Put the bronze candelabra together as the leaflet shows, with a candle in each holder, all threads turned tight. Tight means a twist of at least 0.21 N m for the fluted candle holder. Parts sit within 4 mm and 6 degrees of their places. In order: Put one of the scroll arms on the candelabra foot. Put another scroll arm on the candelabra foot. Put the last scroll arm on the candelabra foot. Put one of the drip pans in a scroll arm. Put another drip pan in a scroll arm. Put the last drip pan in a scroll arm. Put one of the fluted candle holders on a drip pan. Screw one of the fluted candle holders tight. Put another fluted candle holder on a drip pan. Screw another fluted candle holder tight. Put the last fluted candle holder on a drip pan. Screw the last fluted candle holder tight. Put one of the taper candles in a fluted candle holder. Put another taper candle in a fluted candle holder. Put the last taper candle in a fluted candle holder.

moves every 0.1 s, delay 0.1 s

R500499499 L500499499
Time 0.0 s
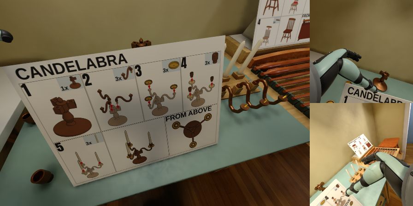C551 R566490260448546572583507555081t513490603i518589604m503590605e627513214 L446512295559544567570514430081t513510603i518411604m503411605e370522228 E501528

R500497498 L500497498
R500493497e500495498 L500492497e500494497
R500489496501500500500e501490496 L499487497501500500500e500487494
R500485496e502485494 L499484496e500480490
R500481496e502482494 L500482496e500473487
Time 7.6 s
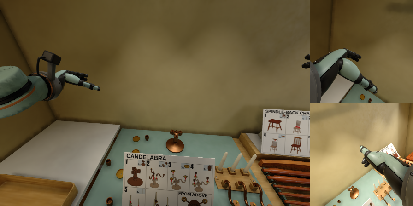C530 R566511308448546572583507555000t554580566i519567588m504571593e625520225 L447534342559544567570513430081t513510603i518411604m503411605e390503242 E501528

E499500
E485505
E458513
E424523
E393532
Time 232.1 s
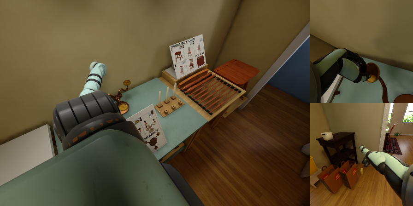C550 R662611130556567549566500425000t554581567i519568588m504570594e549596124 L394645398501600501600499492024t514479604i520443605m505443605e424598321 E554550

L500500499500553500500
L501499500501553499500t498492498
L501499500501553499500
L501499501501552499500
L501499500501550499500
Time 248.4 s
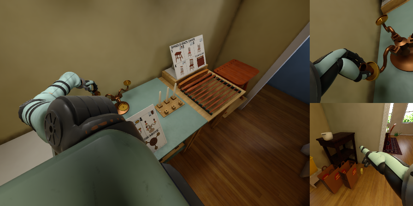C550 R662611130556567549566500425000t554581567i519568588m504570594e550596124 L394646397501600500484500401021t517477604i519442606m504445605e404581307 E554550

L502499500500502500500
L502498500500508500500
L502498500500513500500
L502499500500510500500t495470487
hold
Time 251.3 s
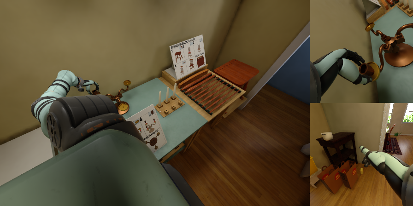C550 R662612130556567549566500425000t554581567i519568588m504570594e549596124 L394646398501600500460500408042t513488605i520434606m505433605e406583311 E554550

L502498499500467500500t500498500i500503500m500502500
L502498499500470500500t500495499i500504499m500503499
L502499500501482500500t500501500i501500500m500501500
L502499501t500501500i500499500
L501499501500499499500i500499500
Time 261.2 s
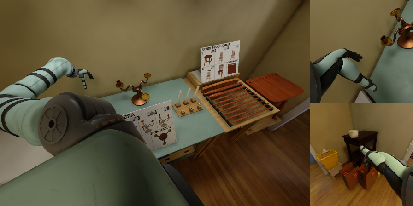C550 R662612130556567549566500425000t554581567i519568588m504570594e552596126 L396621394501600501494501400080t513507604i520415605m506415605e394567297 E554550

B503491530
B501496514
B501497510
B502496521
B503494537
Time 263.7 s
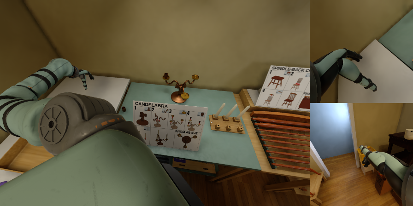C550 R662611130556567549566500425000t554581567i519568588m504570594e550596124 L399626393501600500494500400078t513506605i520416606m506415605e397573298 E554550

L532540493500496500500t500489500i500511500m500512500e509527494
L537539484500492500500t500489500i500510500m500511500e510530486
L539535475500488501500t500492500i500503500m500504500e513536478
L539529466500486501500t500498500e517539470
L538523460500484500500t500499500i500501500m500501500e522540464
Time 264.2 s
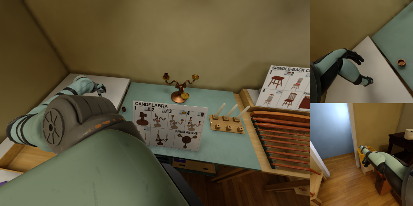C550 R662611130556567549566500425000t554581567i519568588m504570594e549596124 L417647384500600500509500400048t513490605i520429606m506430605e404591288 E554550

L537518458500483500500t500487499i500507500m500508499
L537516456499485500500t500499500i500501500m500502500
L536516455499488500500t500495500i500503500m500503500
L536517456499492501500t500505500i500499500m500498501e526518464
L536520457499495501500e514505471
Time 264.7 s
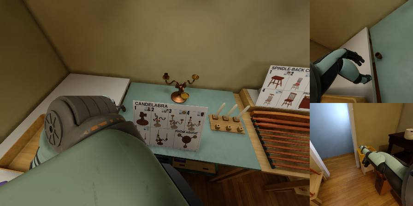C550 R662611130556567549566500425000t554581567i519568588m504570594e549596124 L437657360501600501536501407040t513486605i520432606m506434605e419608267 E554550

L534523458499495500500m500498500e502496481
L530525463499492499500t500502500e502498489
L524526470499489500500e507504495
L516527481498491500500e505505503
L508525492499495500500e501503508
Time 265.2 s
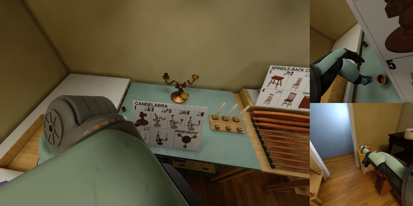C550 R662612130556567549566500425000t554581567i519568588m504570594e549596125 L454670340500600501550501413044t513489605i520432606m506432605e422609262 E554550

L502515498499498500500e499501506
Le499500503
L500500501
hold
hold
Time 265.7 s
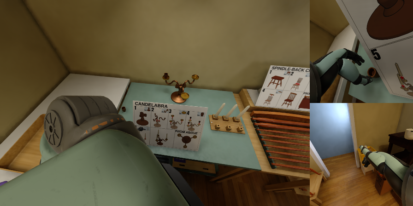C550 R662612130556567549566500425000t554581567i519568588m504570594e549596124 L455676338500600500552500415045t513489605i520432606m506432605e422609263 E554550

hold
L500499502
L499500503
hold
hold
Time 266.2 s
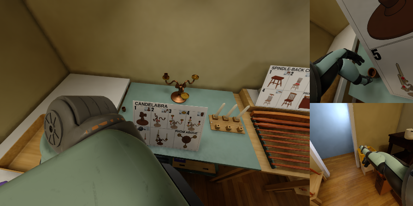C550 R662612130556567549566500425000t554581567i519568588m504570594e549596124 L454676339500600500552500415045t513489605i520432606m506432605e422609264 E554550

L501499501
hold
L501503501
L502511501500499500500
L502516500
L501517500
L501515501
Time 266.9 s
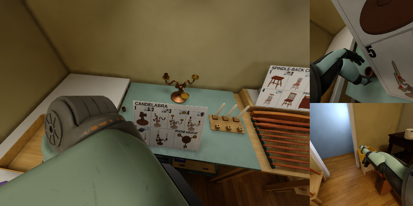C550 R662612130556567549566500425000t554581567i519568588m504570594e549596125 L455682338500600500553500415045t513489605i520432606m506432605e424611264 E554550

L500512502
L500508501e499500505
Le497499504
L500500501
hold
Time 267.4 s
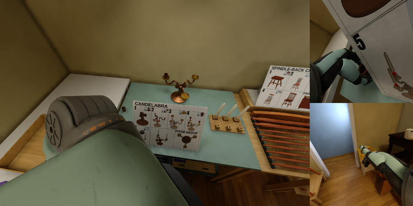C550 R662612130556567549566500425000t554581567i519568588m504570594e549596125 L455687338500600500553500415045t513489605i520432606m506432605e424611266 E554550

hold
Lt500495500i500505500m500505500
L500500501
Lt500495500i500505500m500505500
Lt500495500i500506500m500505500
Lt500496500i500506500m500505500
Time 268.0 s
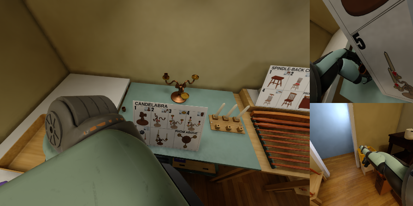C550 R662612130556567549566500425000t554581567i519568588m504570594e549596125 L455687338500600500553500415035t513485605i520437606m506437605e424611266 E554550

Lt500496500i500506500m500505500
Lt500496500i500507500m500505500
Lt500495500i500501500m500505500
Lt500499500i500503500m500501500
Lt500494499i499505499m500502499
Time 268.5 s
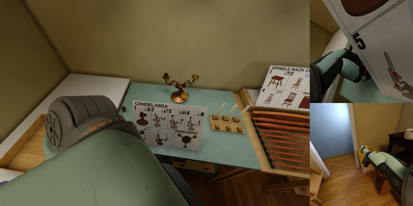C550 R662612130556567549566500425000t554581567i519568588m504570594e549596124 L455687338500600500553500415025t513481605i520443606m506443606e424611266 E554550

Lt501489497i499508498m499504498
Lt501485496i499509497m499506497
hold
L500499502t501485496i499509497m500507498
hold
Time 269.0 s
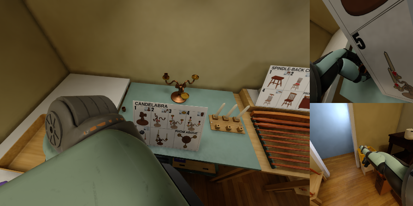C550 R662612130556567549566500425000t554581567i519568588m504570594e549596124 L455687338500600500553500415023t513480605i520445606m505443605e424611266 E554550

L500499501
hold
hold
hold
hold
L500488501
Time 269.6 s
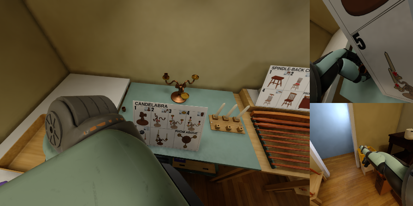C550 R662612130556567549566500425000t554581567i519568588m504570594e549596124 L455687338500600500553500415023t512480604i520445605m505443605e424611266 E554550

L498475502500499500500
L492467505500495500500
L484462510500491500500e492493499
L473461515500486500500e489493506
L465461520500481501500e496499506
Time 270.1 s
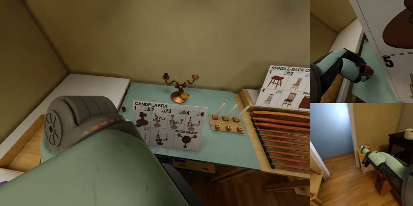C550 R662612130556567549566500425000t554581567i519568588m504570594e549596125 L447669342500600500564500423023t512480604i520445605m505443605e421608265 E554550

L460462522499480501500e502504507
L458464523499481501500e503505510
L457465524500482501500t503485496e506508514
L455466524500483501500e508509519
L454467524500483501500e505507526
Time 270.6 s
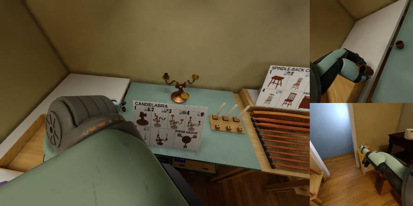C550 R662611130556567549566500425000t554581567i519568588m504570594e549596124 L424649354500600499586499450023t513480604i520445605m505444605e423611271 E554550

L454468525500482501500e502504533
L455468525499481501500e502502539
L455467525499479501500e504500545
L455467526500478502500e504497549
L456467526500478502500e502491552
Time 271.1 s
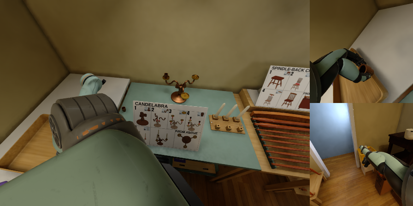C550 R662611130556567549566500425000t554581567i519568588m504570594e549596124 L399632367500600499599499485023t513480604i520445605m505444605e424611293 E554550

L456466525499479501500e498482552
L457466524500480501500e494474548
L461468521500483502500e490469540
L465472519500486502500
L471476515500489501500
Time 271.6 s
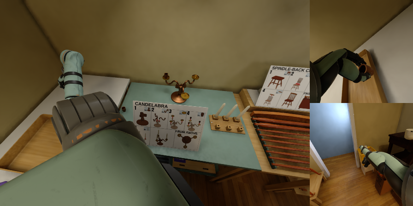C550 R662611130556567549566500425000t554581567i519568588m504570594e549596124 L376616378501600497598500519023t513480604i520445605m505444605e420597317 E554550

L478481511500492501500
L489488507501495502500
hold
L501497501
hold
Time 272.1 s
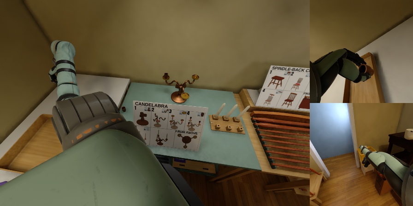C550 R662611130556567549566500425000t554581567i519568588m504570594e549596124 L369611381500600498596500527023t513480604i520445605m505444605e418590322 E554550

hold
hold
L501498499
hold
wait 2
B501499496
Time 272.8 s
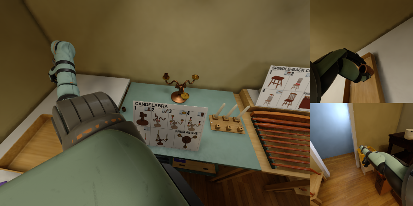C550 R662611130556567549566500425000t554581567i519568588m504570594e549596124 L369611381500600498596501527023t513480604i520445605m505444605e418590322 E554550

B504498485
B507496469
B510493454
B512491443
Lt500485496 B514490436
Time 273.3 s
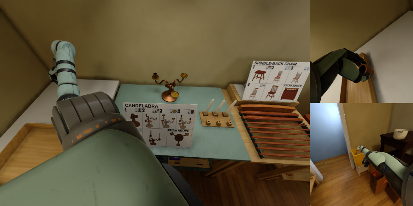C550 R663611130556567549566500425000t554581567i519568588m504570594e550596124 L370611381500600498596501527023t513480604i520445605m505444605e419590322 E554550

B515490434
B514490436
B513491441
B511493452
B507496466
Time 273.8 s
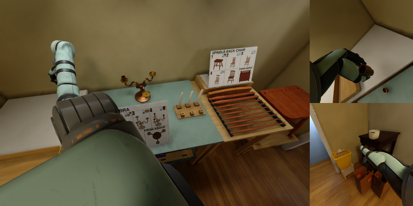C550 R662612130556567549566500425000t554581567i519568588m504570594e549596124 L369610381500600498596501527023t512480604i520445605m505444605e418590322 E554550

B504498482
B503501490
B506506483
Lt503485496 B512513468
B517518453
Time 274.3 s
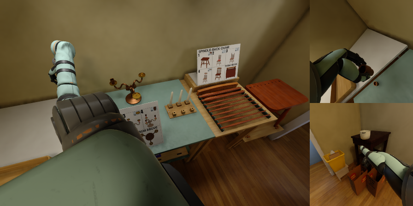C550 R662612130556566549566500425000t554581567i519568588m504570594e550596127 L370610382500600499596500527023t512480604i520445605m505444605e419590325 E554550

B522522442
L502501506499500500500 B525524436
B525525434
B523524437
B520520444
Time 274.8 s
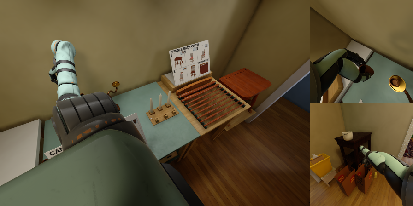C551 R662611129556567549566499425000t554581567i519568588m504570594e550596122 L370611381500600497596501527023t513480604i520445605m505444605e418590321 E554550

B516516456
B510511472
B504504488
hold
L500497496
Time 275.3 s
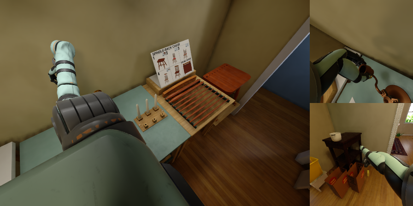C551 R662611129556567549566500425000t554581567i519568588m504570594e549596123 L370611380500600497596501527023t513480604i520445605m505444605e418590321 E554550

hold
hold
hold
hold
hold
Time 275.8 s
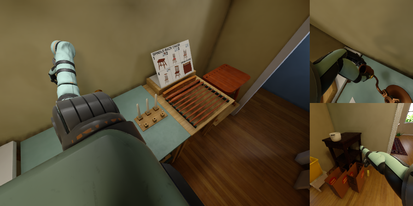C550 R662611130556567549566500425000t554581567i519568588m504570594e549596124 L370611381500600498596501527023t513480604i520445605m505444605e418590322 E554550

hold
hold
L512504507
L523511516
L531515522
